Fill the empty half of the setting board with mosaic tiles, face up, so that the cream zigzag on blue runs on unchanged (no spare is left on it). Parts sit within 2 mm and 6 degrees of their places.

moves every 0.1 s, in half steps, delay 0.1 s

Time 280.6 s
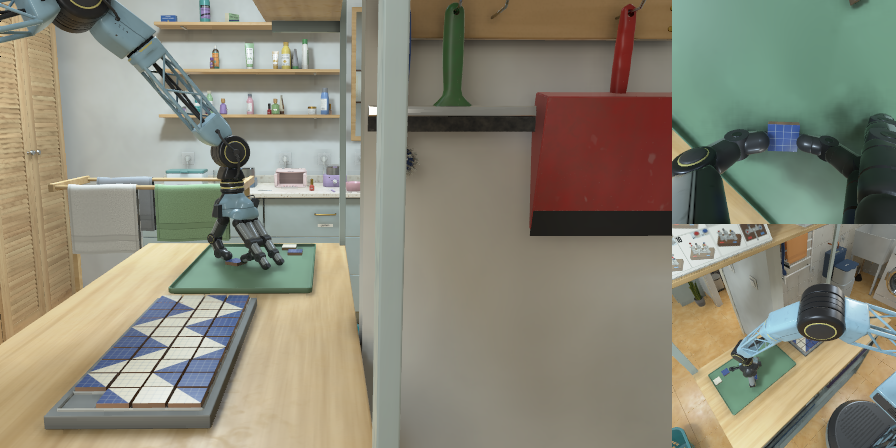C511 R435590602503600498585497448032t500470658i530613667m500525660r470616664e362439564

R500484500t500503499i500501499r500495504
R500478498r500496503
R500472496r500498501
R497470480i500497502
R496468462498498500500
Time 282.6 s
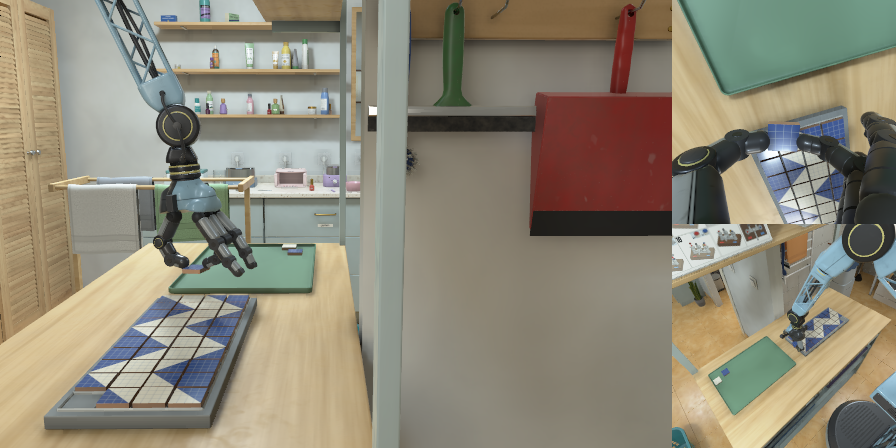C511 R429574518509600497596491472032t500471658i530606670m500526660r470608670e369403513

R491498384500490500500
R491498382500490498500
R489498384500490498500
R489498384500490498500
R491500384500488498500
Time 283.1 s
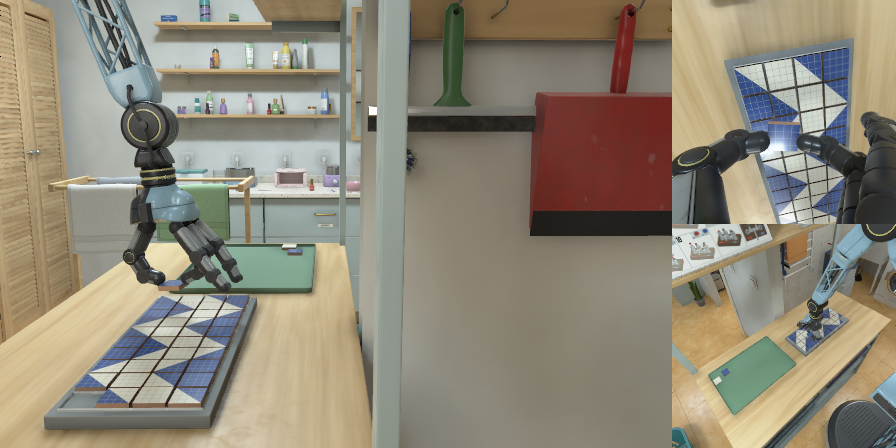C511 R426574491510599498598490481032t500471658i530606670m500526660r470608670e370400494

R491502382498488498500
R491502382500490498500
R489502384500492498500
R491502382500490498500
R491504384500490498500
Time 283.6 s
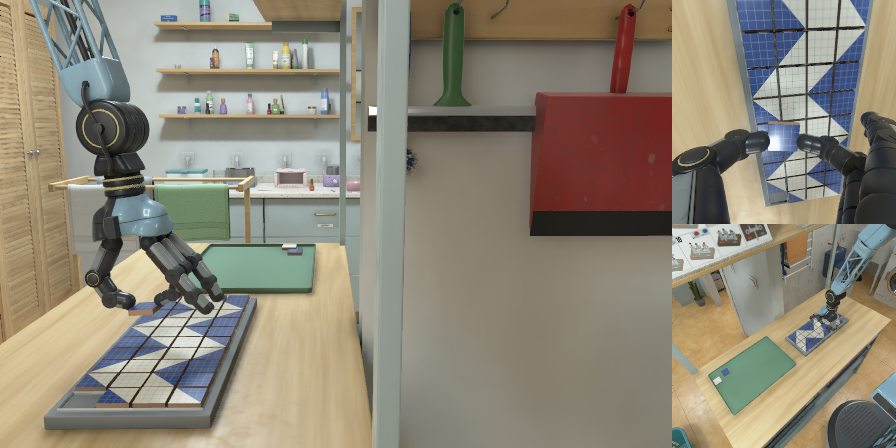C511 R424574460512599499599488491032t500471658i530606670m500526660r470608670e369399468

R491506384500490498500
R489508384500492500500
R489510386500492498500
R492512396500492498500
R493512410500494498500
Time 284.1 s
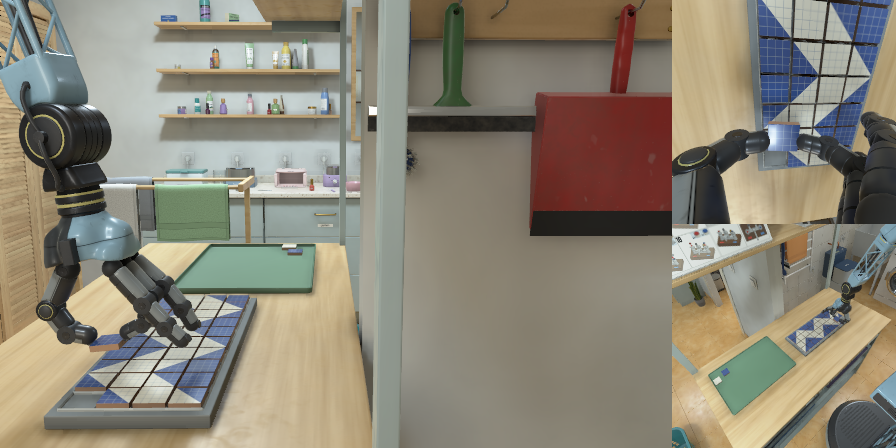C511 R421577428513599500599487500032t500471658i530606670m500526660r470608670e362404437

R494512428
R495514446
R496516462
R499518476500498500500
R499516488
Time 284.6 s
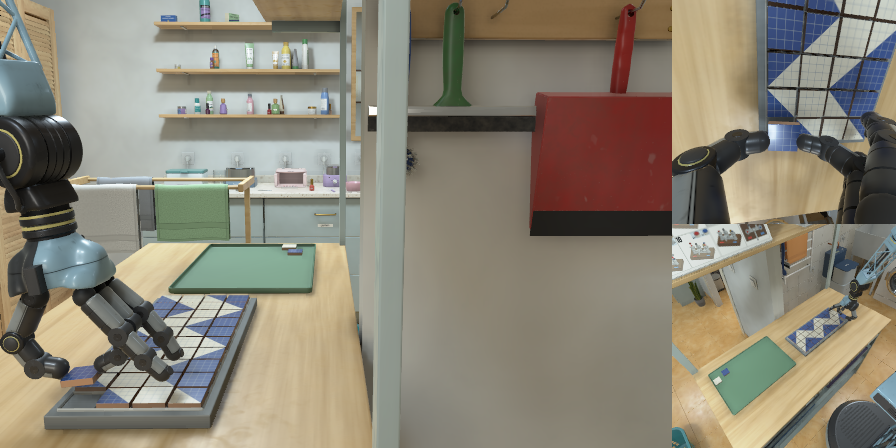C511 R420581414514599501599486502032t500471658i530606670m500526660r470608670e360409426

R500512498
R500510502
R500508502
R500504500
hold
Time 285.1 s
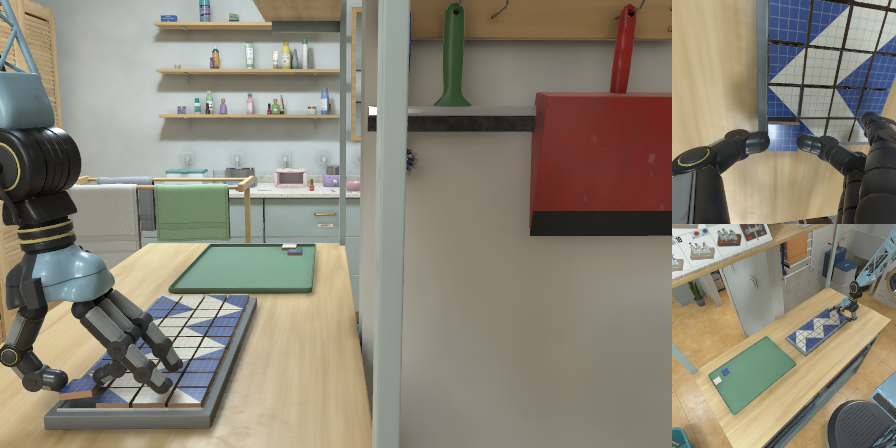C511 R420583414514599501599486502032t500471658i530606670m500526660r470608670e361411426

R500500500
hold
hold
hold
R500506500
R498512502t500502499i500501500r500506495
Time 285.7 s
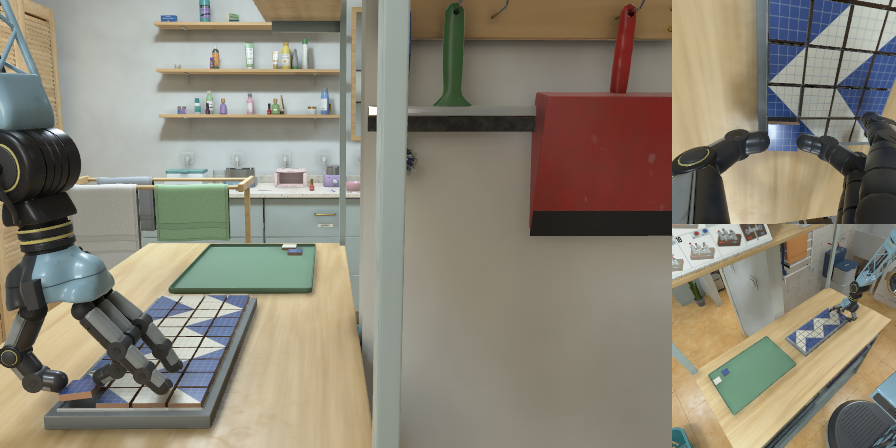C511 R420584414514599500599486502032t500471658i530606670m500526660r470608670e362411426

R498514502r500507495
R500510500i500502499
Rm500497499r500507495
R500502500i500502499
Ri500502499
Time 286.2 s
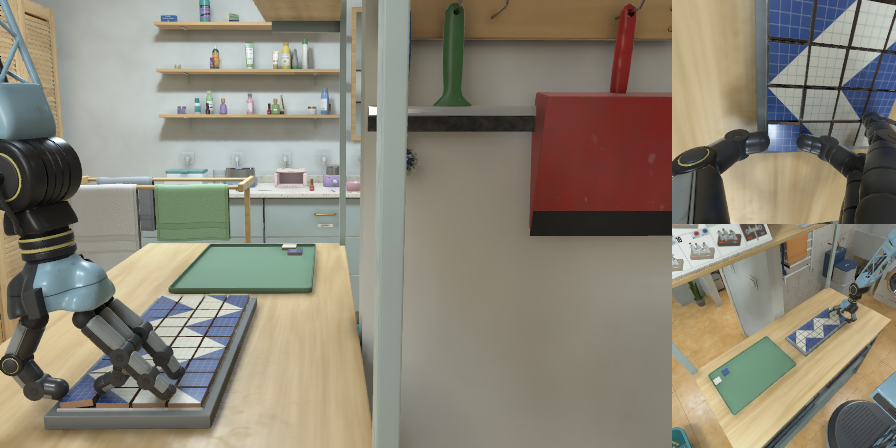C511 R420586414514599500599486502032t500471658i530607670m500526660r470612667e363413425

Rr500503497
R498500500i500501499
hold
Rm500498499r500504497
R500500500t500501500m500499500r500503498
R500500500500502502500t500499500i500500501m500501500r500502499
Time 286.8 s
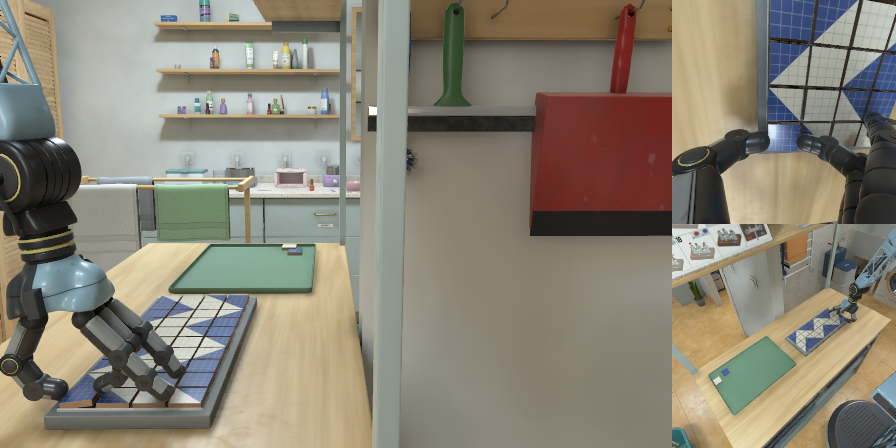C511 R420586414514599500599486502032t500471658i530610668m500526660r470611668e363413425

hold
R500498500500500502500t500498500i500499501m500502500
R500498500t500496500i500504496m500504500r500505496
R500494500t500493500i500506495m500507500r500509493
R500490500t500491505i500511492m500510504r500509492
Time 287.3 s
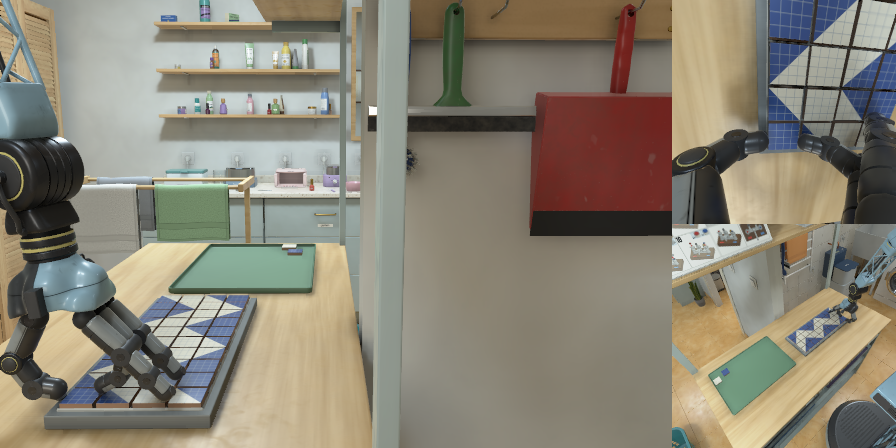C511 R420586414513599501599487502037t500468658i530611668m500528660r470614666e363412426

R500484500t500494503i500511492r500507494
R500478500m500505504r500504496
R502472500i500504496
R504464502500500502500
R508456506500500504500i500503497r500505496
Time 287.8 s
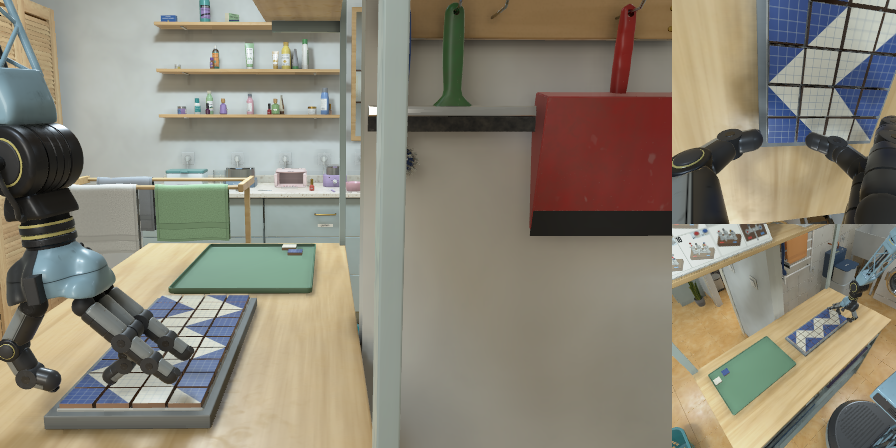C511 R420580414513599500599487502053t500461661i530622660m500538665r470620661e360408427

R523444511500500508500i500505496
R533434516499500510500t500499501e492472531
R545426521499500510500r500504496e496474534
R552424525501500512500t500499501i500501499r500503497e500478538
R549432523501500510500e504486534
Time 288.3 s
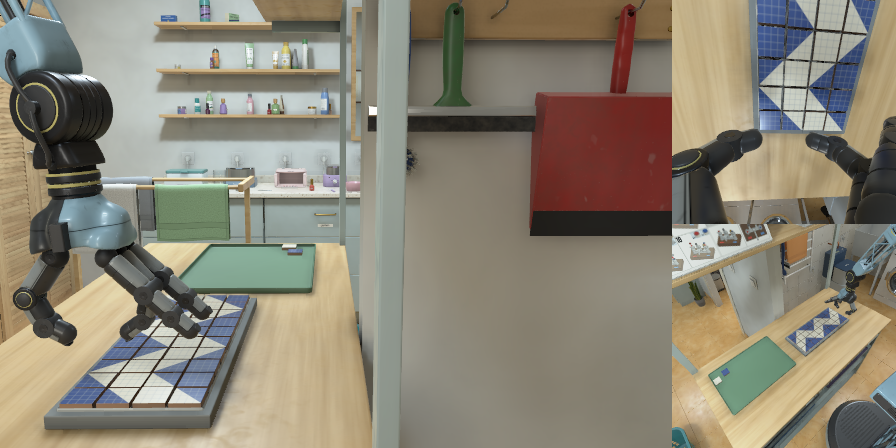C511 R428564418506600500600494502054t500461662i530625657m500538665r470622659e358401435

R541448518500500508500r500504496
R527466512
R518478507500500502500
R510488505
hold
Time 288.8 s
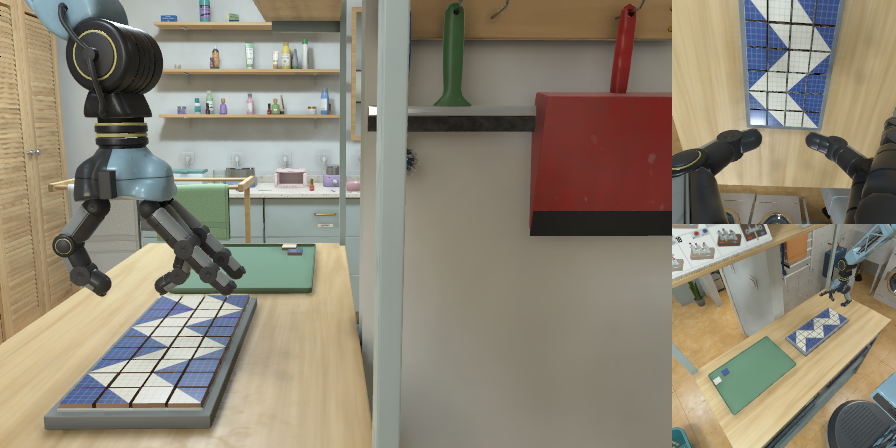C511 R436553421501600500600499502054t500460663i530625657m500538665r470622659e359399440

hold
hold
hold
hold
hold
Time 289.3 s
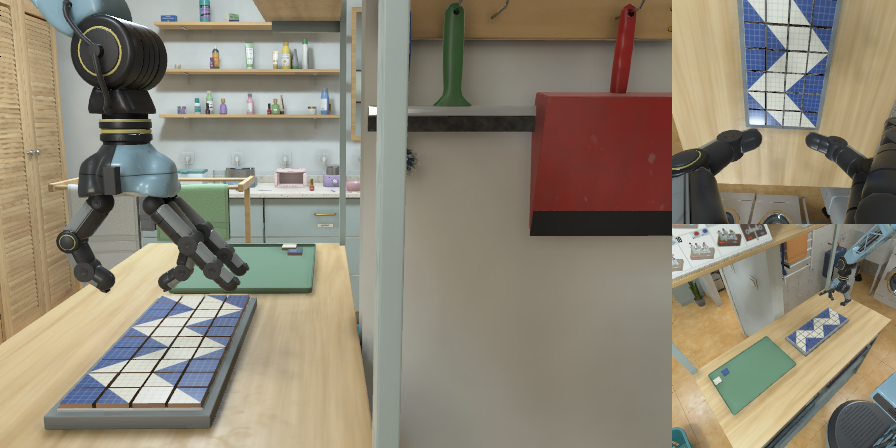C511 R436553422501600500600499502054t500460663i530625657m500538665r470622659e359399440

hold
hold
hold
hold
hold
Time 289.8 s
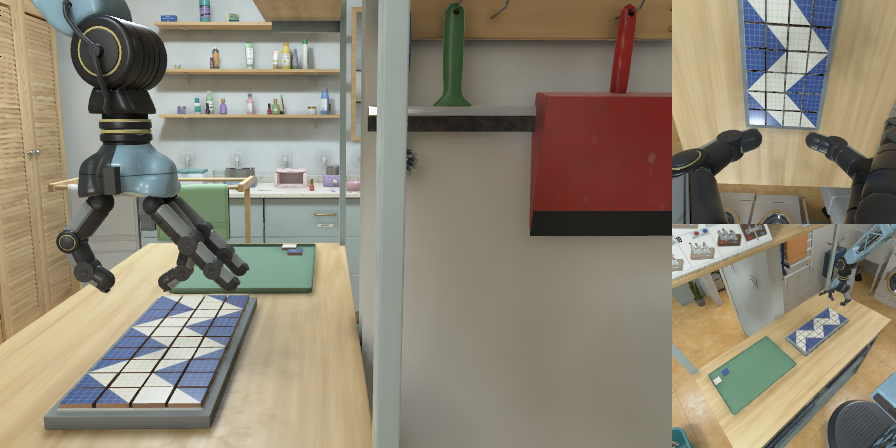C511 R436553422501600500600499502054t500460663i530625657m500538665r470622659e359399440

done
